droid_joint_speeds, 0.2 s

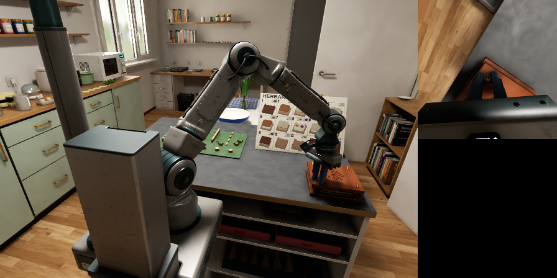R joints 29 40 -40 98 31 53 -32, 343 -445 72, 0 0 -100, 76 65 0, 17. Torso joints 516. Base. Camera -451 -258 560, 87 25 -42, 27 -96 -1

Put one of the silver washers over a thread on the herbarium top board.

[0.00, 0.00, 0.00, 0.00, 0.00, 0.00, 0.00, 0.76, 0.000, 0.000, 0.000, 0.00]
